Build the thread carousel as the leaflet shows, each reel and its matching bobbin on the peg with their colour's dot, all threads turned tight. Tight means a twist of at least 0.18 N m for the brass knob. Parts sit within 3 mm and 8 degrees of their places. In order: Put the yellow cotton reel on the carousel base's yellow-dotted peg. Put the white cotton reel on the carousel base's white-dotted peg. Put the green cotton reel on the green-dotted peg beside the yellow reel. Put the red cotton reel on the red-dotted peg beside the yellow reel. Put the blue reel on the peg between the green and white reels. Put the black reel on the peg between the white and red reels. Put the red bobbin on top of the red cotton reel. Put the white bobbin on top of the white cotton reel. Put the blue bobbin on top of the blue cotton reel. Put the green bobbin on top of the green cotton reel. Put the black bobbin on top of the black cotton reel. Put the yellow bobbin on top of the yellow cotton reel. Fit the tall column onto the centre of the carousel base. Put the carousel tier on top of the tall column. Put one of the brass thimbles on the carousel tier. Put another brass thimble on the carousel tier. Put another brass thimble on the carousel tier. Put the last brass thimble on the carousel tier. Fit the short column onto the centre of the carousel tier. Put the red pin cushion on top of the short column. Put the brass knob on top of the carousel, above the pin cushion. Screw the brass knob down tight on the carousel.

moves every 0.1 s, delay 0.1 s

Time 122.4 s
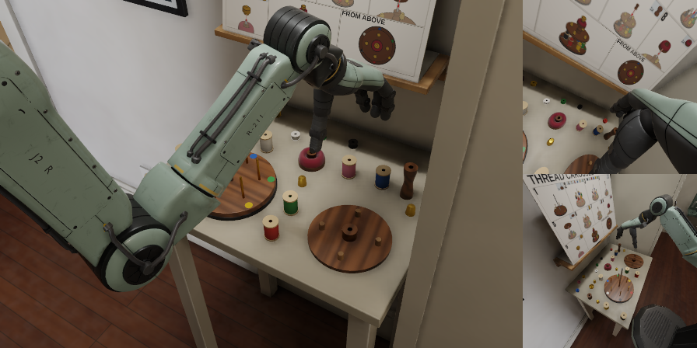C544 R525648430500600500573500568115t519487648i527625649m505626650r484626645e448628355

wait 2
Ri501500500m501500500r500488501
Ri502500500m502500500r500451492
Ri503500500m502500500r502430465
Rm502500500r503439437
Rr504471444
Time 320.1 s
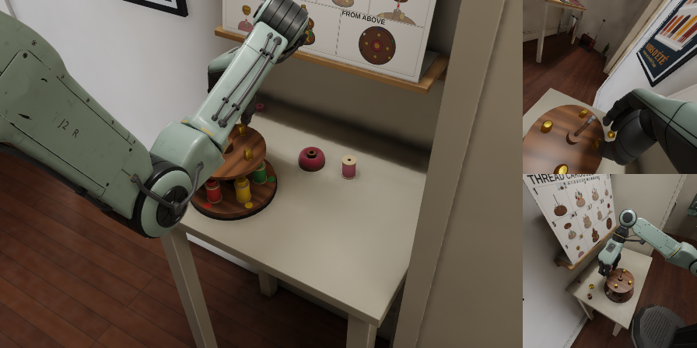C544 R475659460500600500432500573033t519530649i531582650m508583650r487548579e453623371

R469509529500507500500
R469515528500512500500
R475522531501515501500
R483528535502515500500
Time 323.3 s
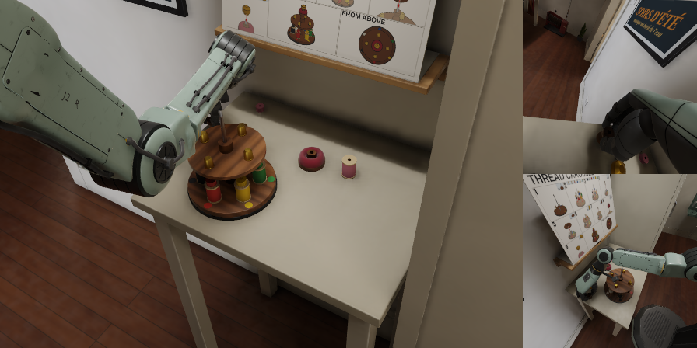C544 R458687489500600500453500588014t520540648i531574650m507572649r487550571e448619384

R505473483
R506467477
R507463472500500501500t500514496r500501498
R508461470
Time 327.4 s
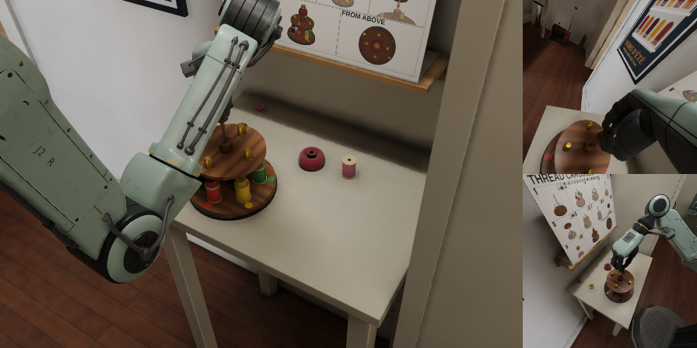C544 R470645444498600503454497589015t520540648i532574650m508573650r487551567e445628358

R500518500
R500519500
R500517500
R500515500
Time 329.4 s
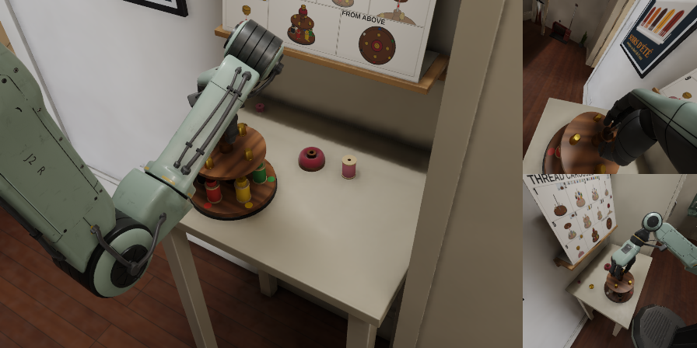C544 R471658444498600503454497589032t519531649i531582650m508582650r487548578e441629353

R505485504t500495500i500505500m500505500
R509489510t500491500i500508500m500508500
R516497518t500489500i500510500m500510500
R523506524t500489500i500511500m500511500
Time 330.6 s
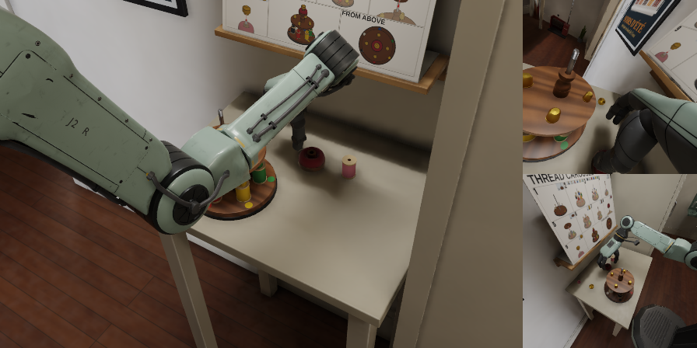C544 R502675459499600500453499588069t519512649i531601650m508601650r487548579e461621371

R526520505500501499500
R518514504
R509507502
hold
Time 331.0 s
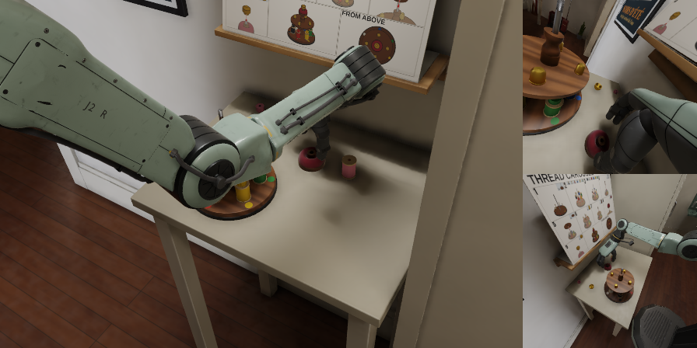C544 R512683461499600500454500589069t519512649i531601650m508601650r487548579e469616377

hold
hold
R500507500
R500515500
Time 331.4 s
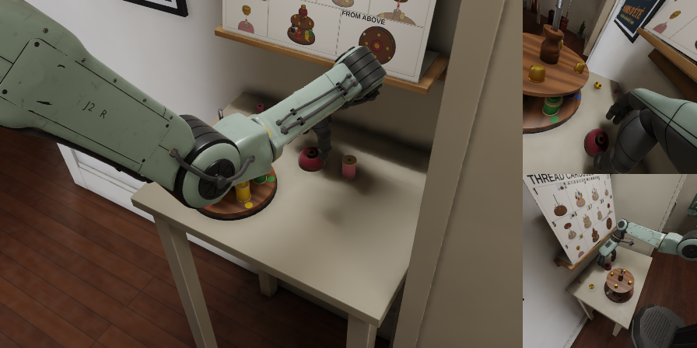C544 R512683461500600500454500589069t519512649i531601650m508601650r487548579e470616377

R500519500
R500518500
R500515500
R500510500t500504500i500499500m500498500
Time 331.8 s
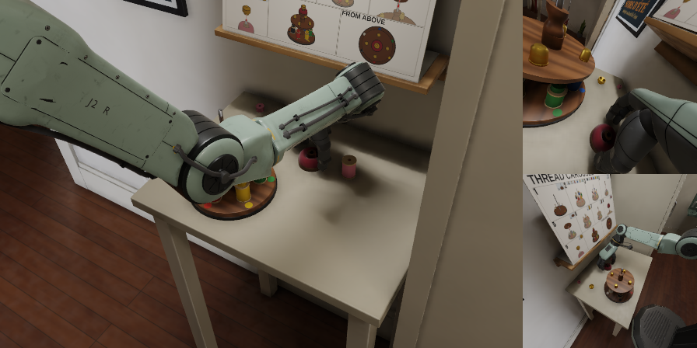C544 R512692461500600500454500589069t519512649i531601650m508601650r487548579e471615378

R500506499t500508500i500495500m500494500
R500504499t500511500i500492500m500491500
Rt500510500i500490500m500489500
R500501500t500503500i500495500m500494500
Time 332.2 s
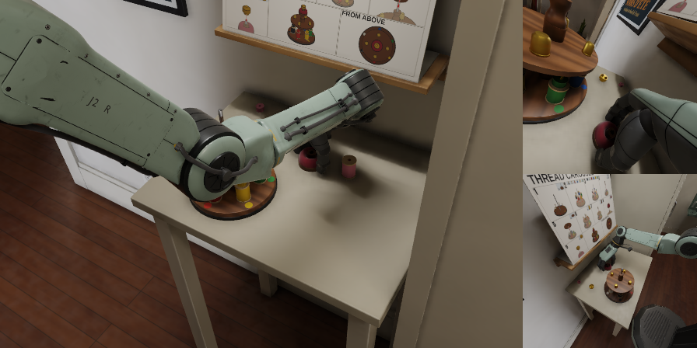C544 R512694461500600500454500589055t519520649i531595650m508594650r487548579e471614378

Rt500498500i500495500m500499500
Rt500501499i500499499m500498499
Rt500506499i500497499m500497499r500500499
Rt501510499i500497499m500495499r500500496
Rt501511499
Ri499496500m500495499r500500496
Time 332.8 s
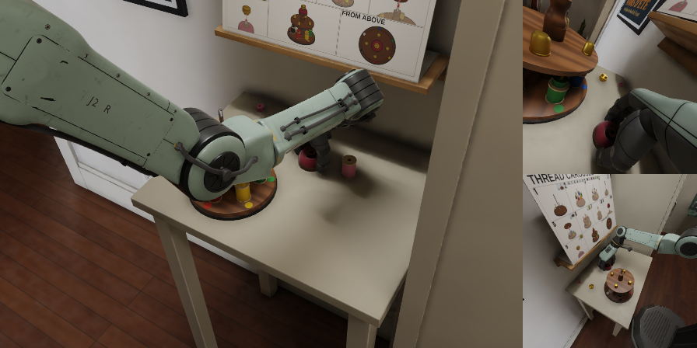C544 R512694461500600500454500589050t519521648i531590650m508591650r487548578e471614378

Ri499495500m500494499r500500497
Rr500500497
Rr500501497
hold
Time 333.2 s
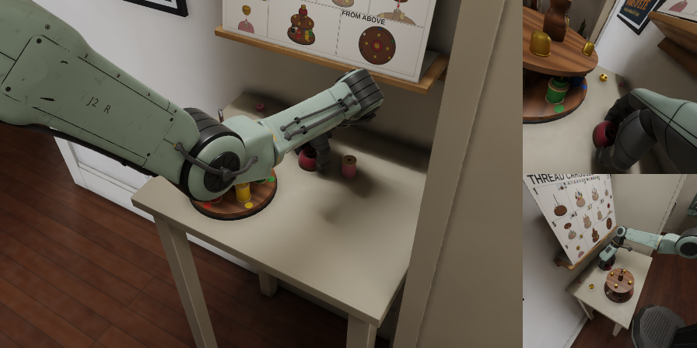C544 R512694461500600500454500589049t520521648i531589650m508590650r487549573e471614378

R500500500r500501497
R499493499
R498483498t500510499r500501497
R495474493
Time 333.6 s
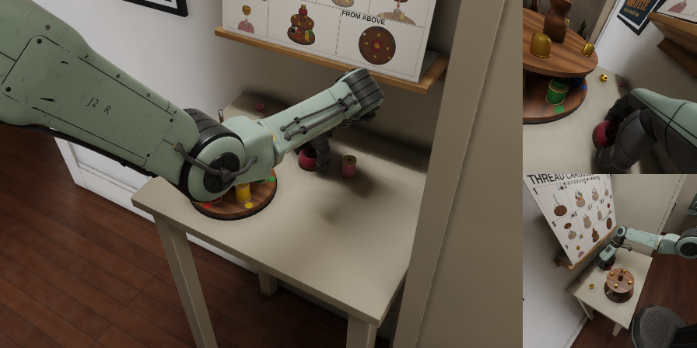C544 R512693460500600500454500589049t520521648i531589650m508590650r487550570e471615378

R491469488
R486466484r500501499
R484462483
R482460483
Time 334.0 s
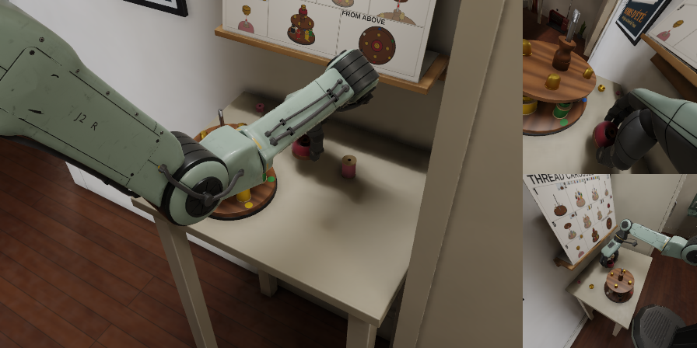C544 R508680456500600501454500589049t519521649i531589650m508590650r487551568e464620372

R479459483
R475459486
R472459491
R468460495
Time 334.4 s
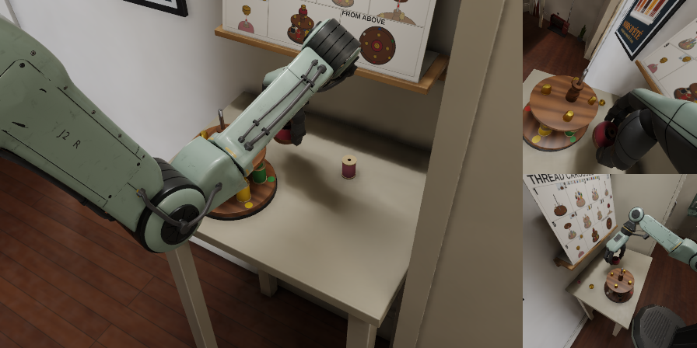C544 R499662449501600501454499589049t519521649i531589650m508590650r487551568e457624365

R465463497499499501500
R464466498
R463469496
R466476495
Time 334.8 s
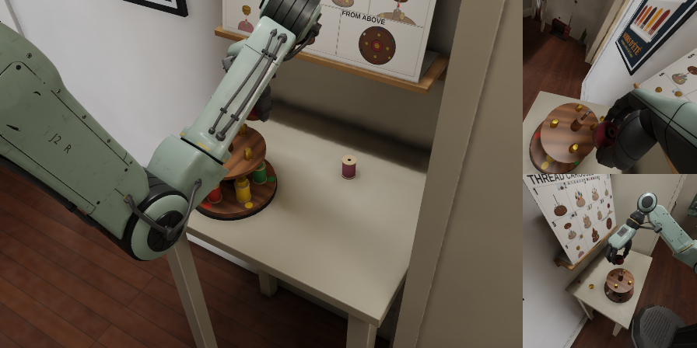C544 R484645447501600501453500588049t519521649i531589650m508590650r487551568e452625364

R471483495
R480494496
R490504497
R496507499
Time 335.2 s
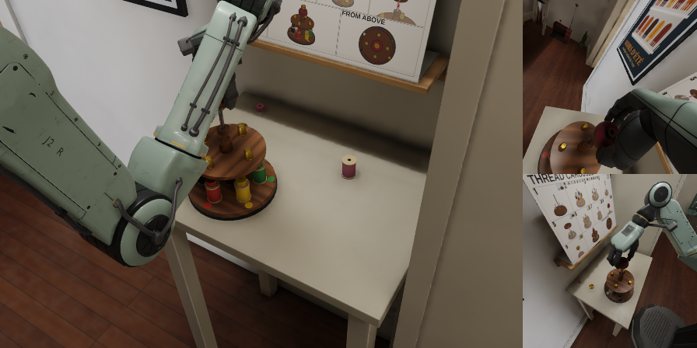C544 R471637445501600500453500588049t519521649i531589650m508590650r487551568e447627362

R499506500
R500504500
hold
hold
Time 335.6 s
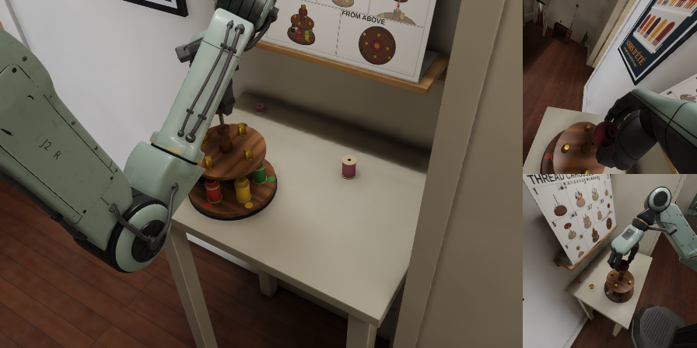C544 R470640445500600500453500588049t519521649i531589650m508590650r487551568e446627361

R500503500
R501506501
R500506500
R500505500
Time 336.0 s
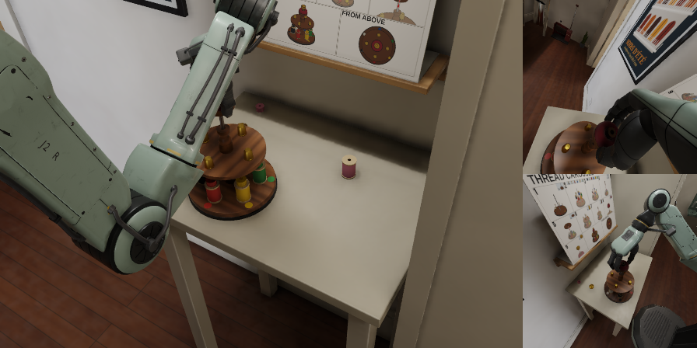C544 R470642445500600500453500588049t519521649i531589650m508590650r487551568e446627360

R500505500
R500504500
R500502500
hold
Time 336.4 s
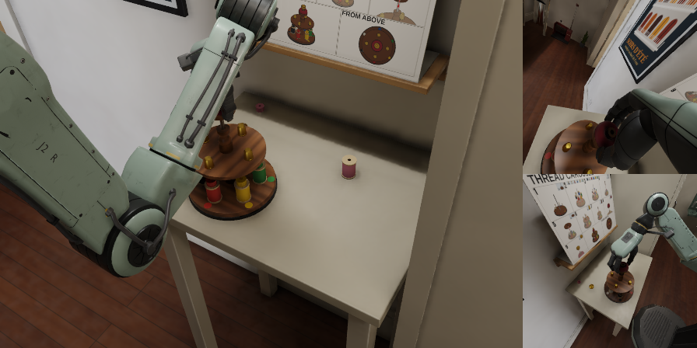C544 R470644445500600500453500588049t519521649i531589650m508590650r487551568e445628359

R500500500
hold
R500501500
R500504500
R500507500
R500508500
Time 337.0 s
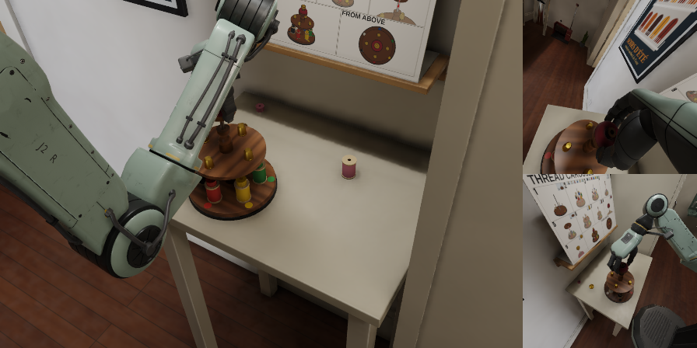C544 R470645445500600500453500588049t519521649i531589650m508590650r487551568e445628359

R500507500
hold
hold
hold
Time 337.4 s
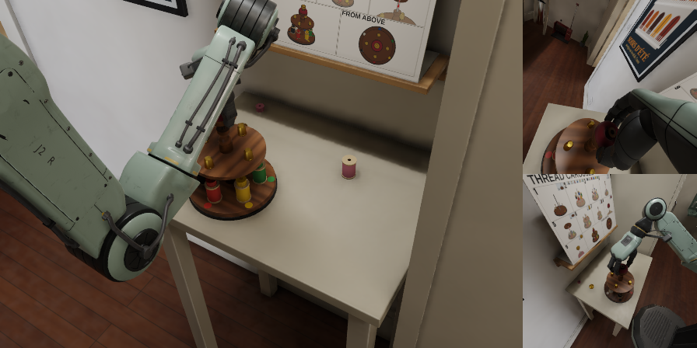C544 R470647445500600500453500588049t519521649i531589650m508590650r487551568e444628358

hold
R500505499
R500511499
R500512500
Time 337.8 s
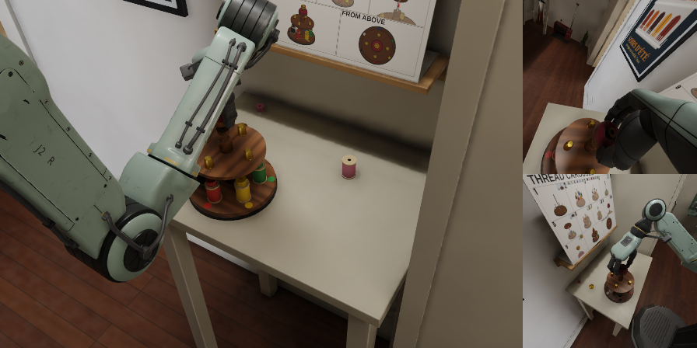C544 R470648445500600500453500588049t519521649i531589650m508590650r487551568e444628358

R500510501
R500508500
R500505500t501508499i500497499m499496499
R500503500t500503500i500499500m500499500
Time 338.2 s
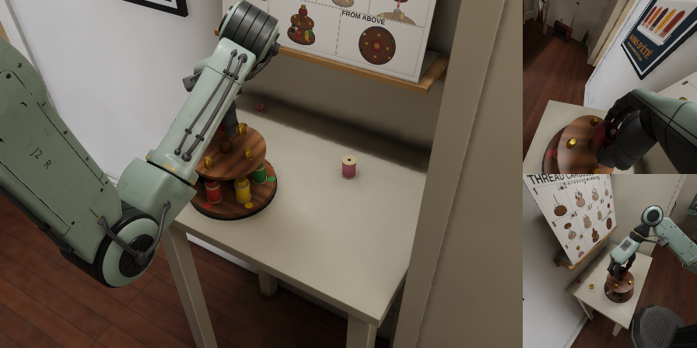C544 R470653445500600500453500588049t519521649i531589650m508590650r487551568e443628356

Rt500499500i500501500m500501500
hold
Rt500499500i500501500m500501500
Rt500499500i500501500m500501500
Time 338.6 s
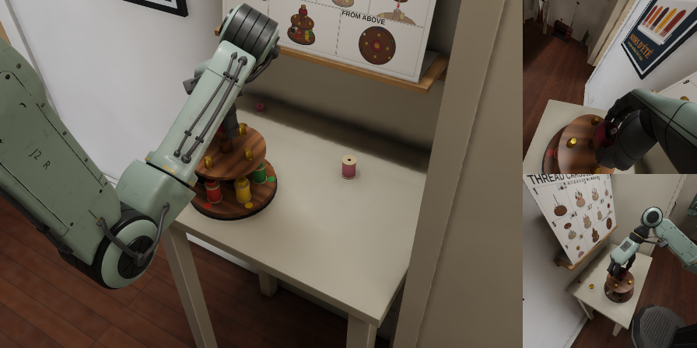C544 R470654445500600500453500588052t519520649i531590650m508591650r487551568e443628356

Rt500497500i500503500m500503500
Rt500494500i500507500m500506500r500499503
Rt500495500r500498507
Rt500497500i500504500r500497508
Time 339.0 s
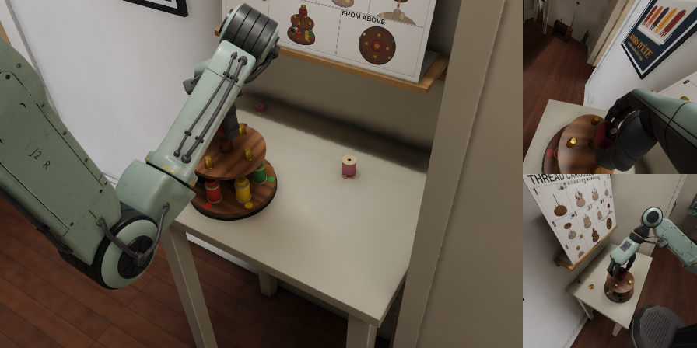C544 R470654445500600500453500588058t519517649i531594650m508594650r487551568e443628356

Rr500498508
R500499500r500499505
R500492500r500500503
R500482500t500503500i500498500m500498500r500500502
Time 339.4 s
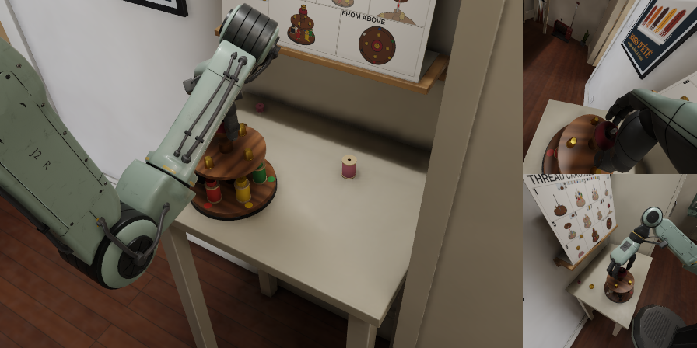C544 R470654445500600500453500588064t519514649i531598650m508598650r487548578e443628356

R499474501t500506500i500495500m500494500
R496472505t500509500i500491500m500491500
R489477512t500504500i500495500m500494500
R481485520t500504500i500495500m500494500
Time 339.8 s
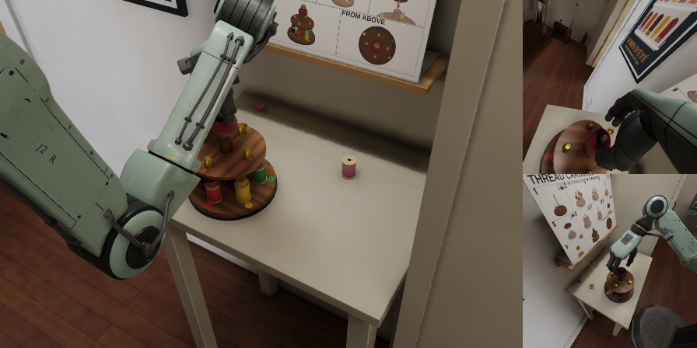C544 R469644446500600500453500588054t519519649i531593650m508592650r487548580e445627360

R474497527500503500500t500503500i500496500
R470508532500506500500t500504500
R471520533500507500500t500501500
R476529531501508500500t501505499i500497499m500497499r500501498
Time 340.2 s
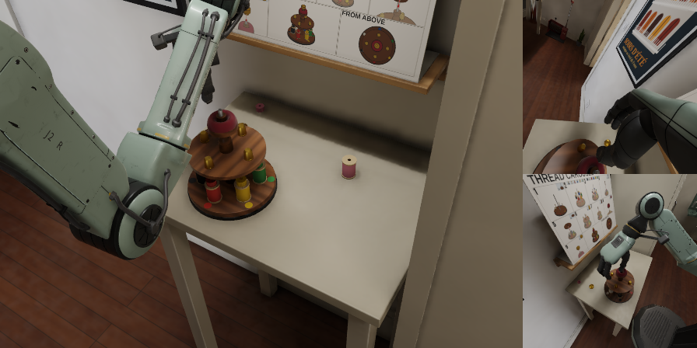C544 R459642458500600499457501590044t519524649i531587650m508587650r487548580e444626366

R486537529501508500500t500501500i500501500m500501500r500501500
R496541527501508500500t500501500i500501500m500501500
R509541526502508500500r500500501
R519539525502508500500
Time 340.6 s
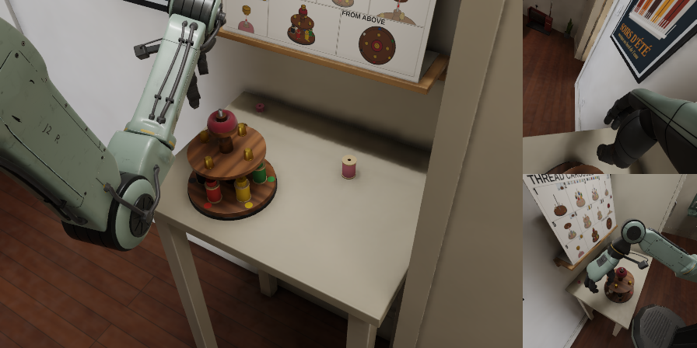C544 R453657471500600498468502595041t519526649i531586650m508586650r487549579e441626368

R528535523502506500500
R532533522502504500500
R533531520
R530529517501501499500
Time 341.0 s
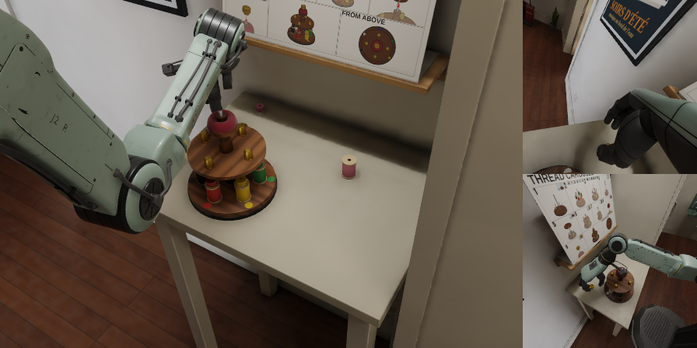C544 R463673482500600499477501597042t519526649i531587650m508587650r487549580e445624374

R522524512
R514519507
R506510502
R502503500
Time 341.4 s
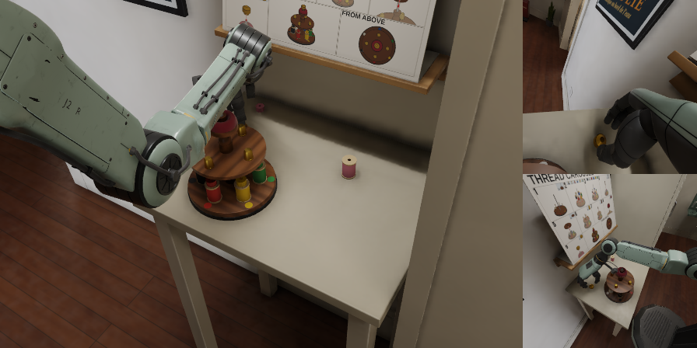C544 R473684488500600499477501597042t519526649i531587650m508587650r487549580e450620381

hold
hold
R500510500
R500518500
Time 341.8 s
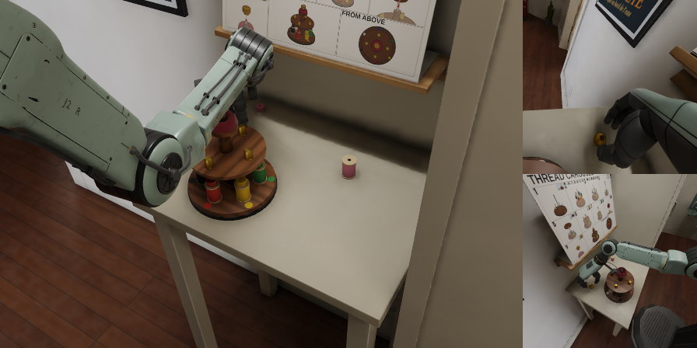C544 R474684488500600500477500597042t519526649i531587650m508587650r487549580e450620381

R500518499
R500515500t500502500i500498500m500498500
R500511500t500506500i500495500m500494500
R500506500t500509500i500492500m500491500
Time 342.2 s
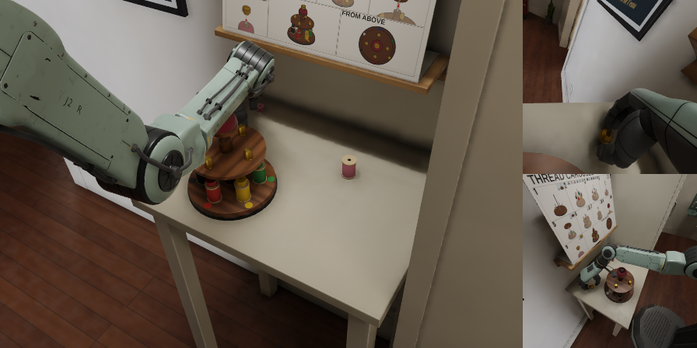C544 R474692488500600500477500597042t519526649i531586650m508587650r487549580e451619382

Rt500511500i500490500m500490500
Rt500504500i500495500m500494500
R500500499t500499500i500495500m500495500
Rt500503499i500499499m500498499
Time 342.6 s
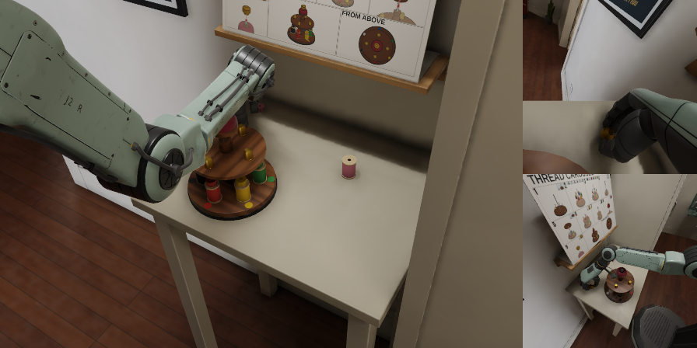C544 R474694488500600500478500597024t520535649i531577650m508577650r487549580e451619382

Rt501509498i499497499m500497498r500500497
Rt501514496i499496498m500496497
Rr500500496
Rt501512497i499494499m499494498r500500497
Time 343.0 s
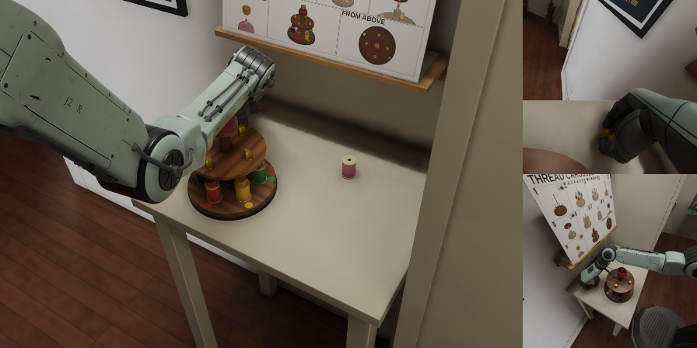C544 R474694487500600500477500597022t520535648i530577650m508576650r487549577e451619382

Rr500500497
Rr500500497
R500498500i499493498m500494498r500500497
R500491500r500501497
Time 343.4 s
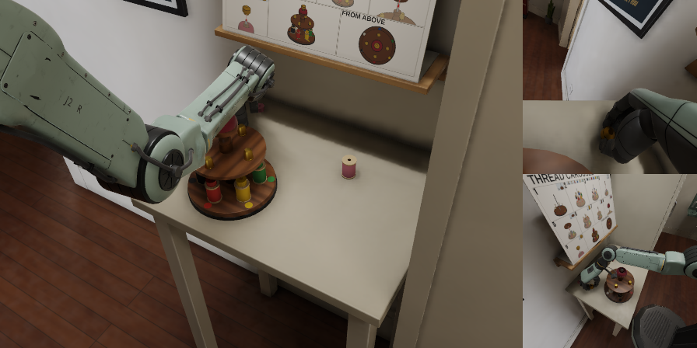C544 R474694487500600500477500597021t520536648i530577650m508576650r487549574e451619382

R498482498
R493473492r500501497
R487467485
R481463480499499501500
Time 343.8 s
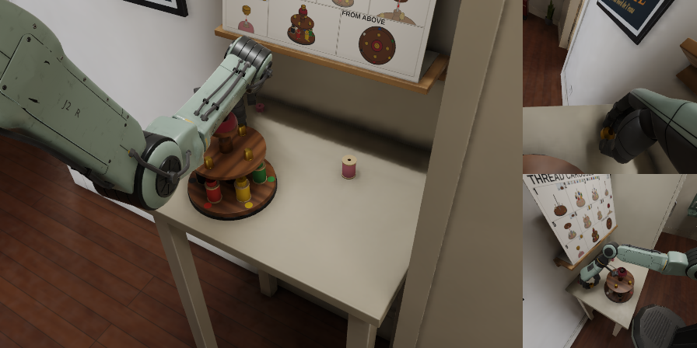C544 R472686486500600500478500597021t520536648i530576650m508575649r487550570e449621379

R478460478499497501500t500512497r500501498
R478459479498495501500
R479458480498493501500
R483457479498493501500
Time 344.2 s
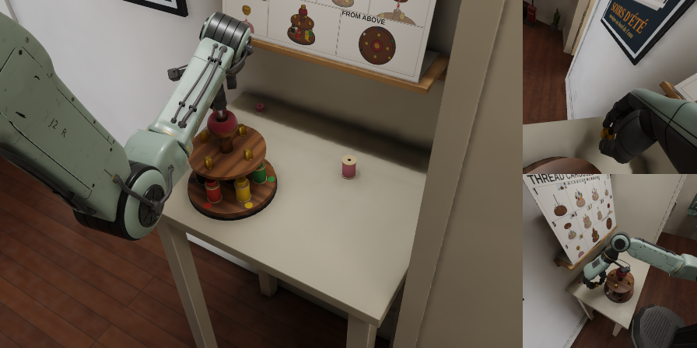C544 R463669477500600500474500597021t519536648i530576650m508575649r487551568e444625371

R490457475497493501500
R501460471497493501500
R512464467498493501500
R520469464498493501500
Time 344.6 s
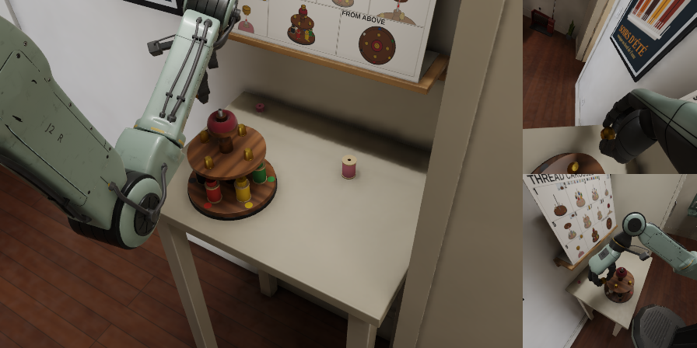C544 R458650466500600498464502593021t519536648i530576650m508575650r487551567e443626368

R524474464497493501500
R523481468497494501500
R519488473498496500500
R512498482498498500500
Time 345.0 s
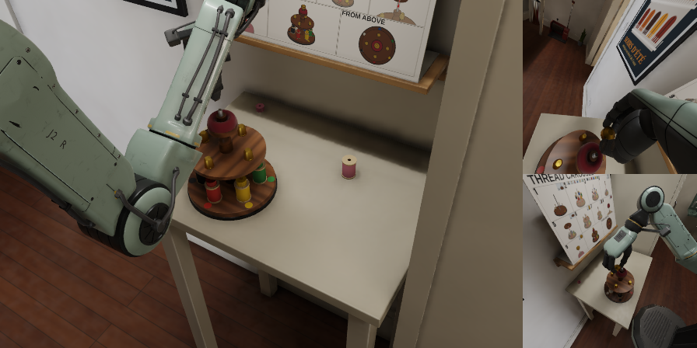C544 R467639450499600497455502589021t519536648i530576650m508575650r487551567e447626366

R506505490
R503507496
R501505499
R500503500
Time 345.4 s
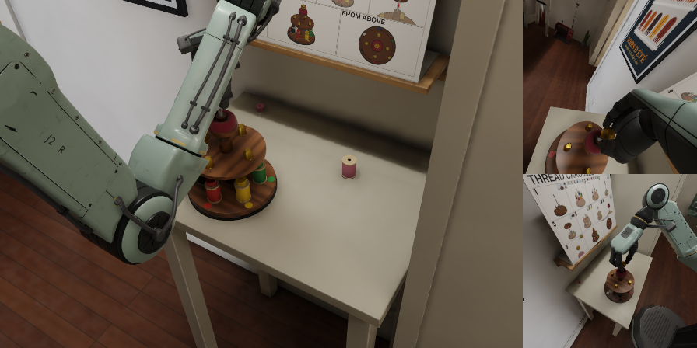C544 R470639445499600495453504588021t519536648i530576650m508575650r487551567e448626363

hold
hold
hold
R500503501
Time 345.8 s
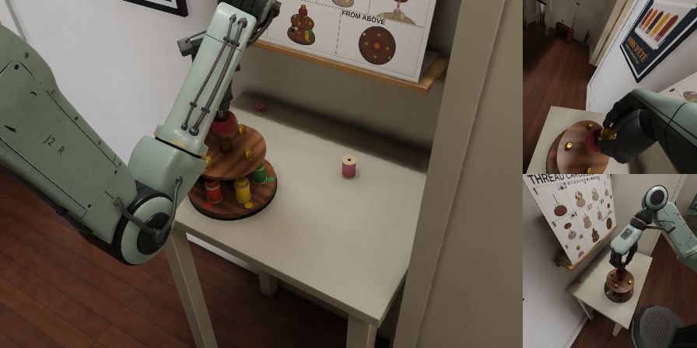C544 R470640445499600495453504588021t519536648i530576650m508575650r487551567e448626363

R500506501
R499506501
R499505500
R500504500
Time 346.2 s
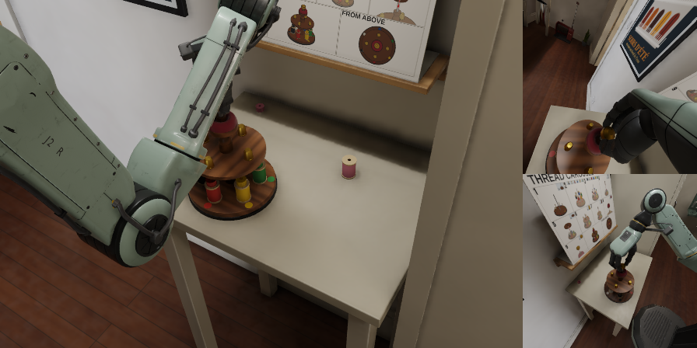C544 R470642445499600495453504588021t519536648i530576650m508575650r487551567e447627363

R500504500
hold
hold
hold
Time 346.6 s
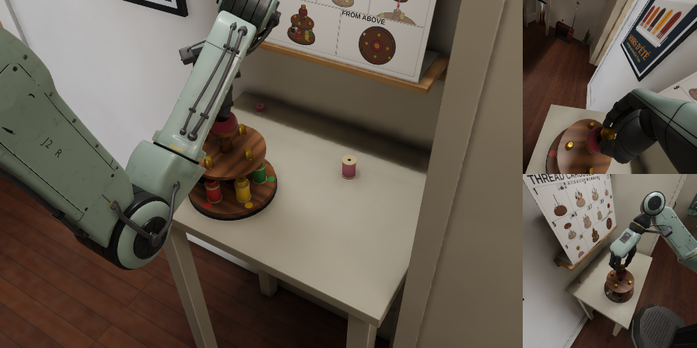C544 R470644445499600495453504588021t519536648i530576650m508575650r487551567e447627362

R500502500
R500504500
R500504500
R500502500
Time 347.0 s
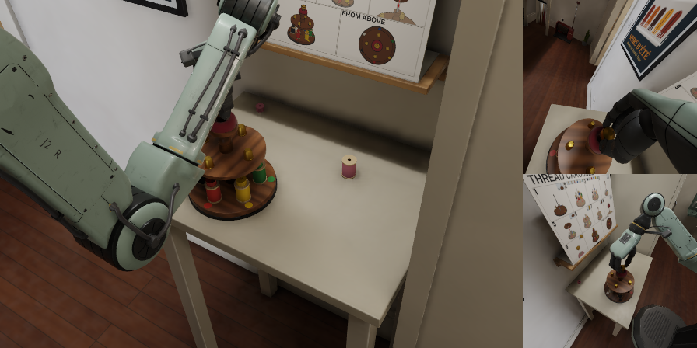C544 R470645445499600495453504588021t519535648i530576650m508575649r487551567e446627361

R500502500m500496499
hold
hold
R500502499503506499500t500511497i500495499m500497499
R500502498505513499500
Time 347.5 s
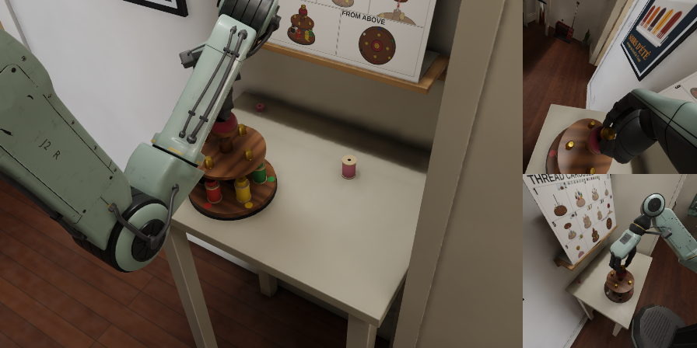C544 R470645445499600496454503589021t519535648i530576650m508575649r487551567e446627361

R500502498503525499500
R499502499501535499500t501510498
R499502500500537500500
R499502500500536500500t502509498i499496499
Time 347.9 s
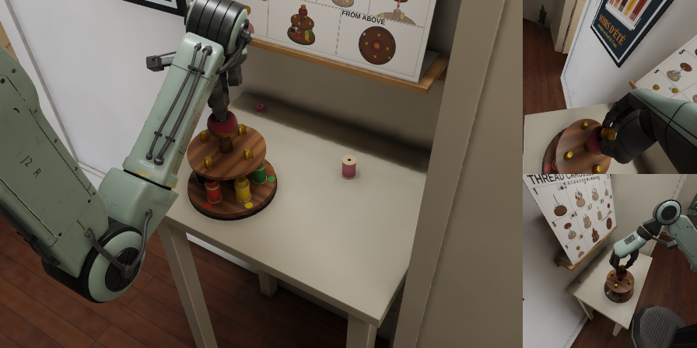C544 R470645445500600500494500600021t518536648i531576650m508576650r487551567e439629352

R499502500500536499500
R499502500500535499500
R499502500500535500500
R500502500500535500500
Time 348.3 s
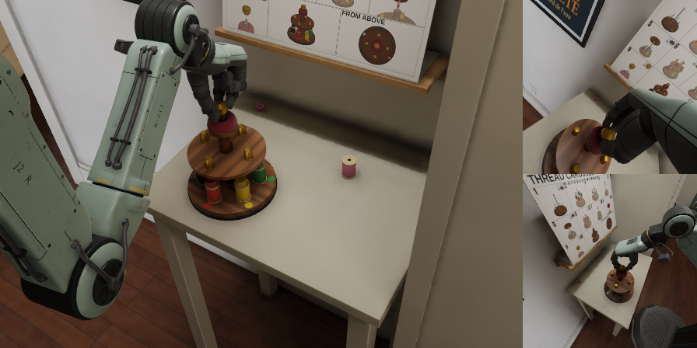C544 R470645445500600500547500588021t518536648i531576650m508576650r487551567e434630346

R500502500500535500500t504509498
R499502500499536500500
R499502500499537500500
R499502501499539500500
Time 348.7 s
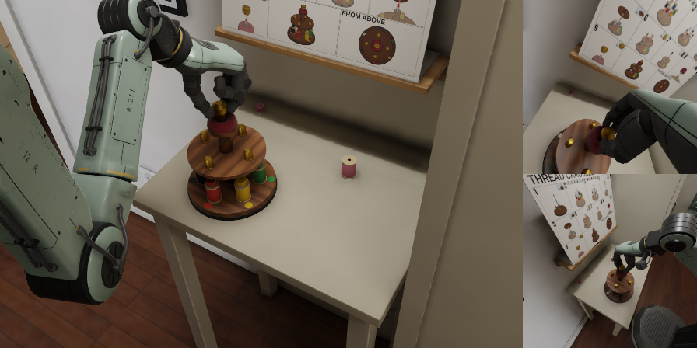C544 R470645445500600501586500551021t519536648i531576650m508576650r487551567e434630350

R499502501499536500500t501506499i499496499m500497499
R499502501499523500500t500502500i500499500m500499500
R499502501499509500500t500499500i500501500m500501500
R500502500499496500500
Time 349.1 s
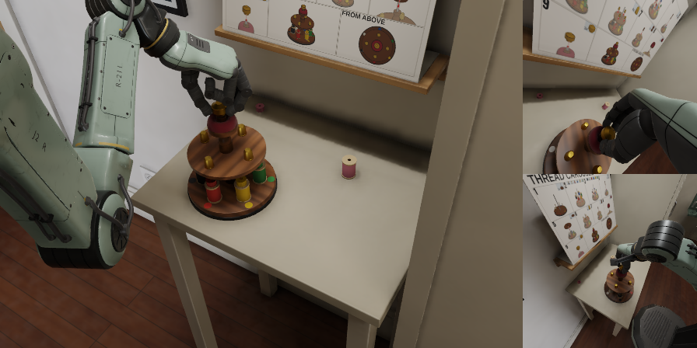C544 R470645445500600501599500511022t518535649i531577650m508577650r487551567e433628361

R500502499499485500500t501499500i500501500m500501500
R500501499500474500500t500499500i500501500m500501500
R500500499500465500500t500497500i500504500m500504500
R500499499500462500500i500504500m500504500
